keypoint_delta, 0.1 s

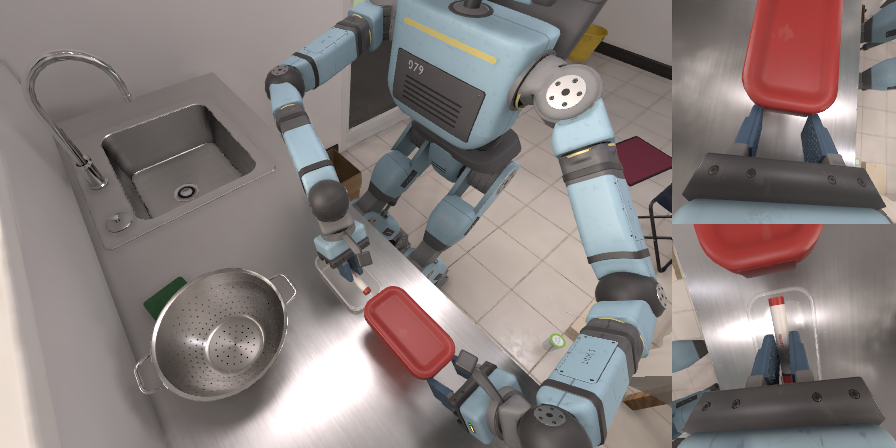R 32 605 336, 26 91 -34, -79 0 -61, 15. L 195 600 123, -43 71 56, 79 0 61, 49. Camera 699, 0 80 60, 100 0 0

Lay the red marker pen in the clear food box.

R499504500489501491513501510 L500500500492500494507500506
